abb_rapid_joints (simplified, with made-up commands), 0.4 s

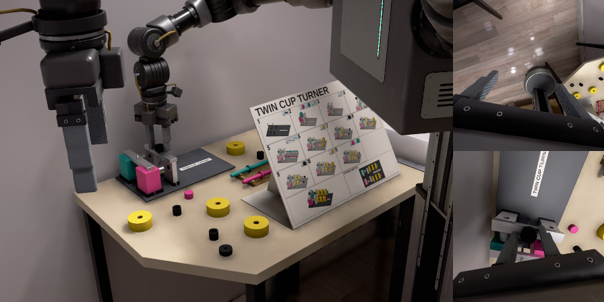R joints 77 51 -99 81 -70 -5 63, 519 -441 105, 0 0 -100, -84 54 0, 39. L joints 131 31 -130 89 -75 34 140, 560 333 439, 0 0 -100, 0 -100 0, 110. Torso joints 853. Camera 466 846 668, -9 -90 -42, -99 12 -4
T_ROB_R: MoveAbsJ [76.6,51.2,-98.8,81.3,-69.8,-5.3,62.7], v10, fine, tool0;
T_ROB_R: g_MoveTo 38.6;
T_ROB_L: MoveAbsJ [130.9,31.4,-130.0,88.7,-75.2,34.3,139.6], v10, fine, tool0;
T_ROB_L: g_MoveTo 110.0;
Set_torso [853.3];

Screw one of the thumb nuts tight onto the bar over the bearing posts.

T_ROB_R: MoveAbsJ [81.5,50.5,-107.7,82.5,-65.4,-2.2,11.9], v100, fine, tool0;
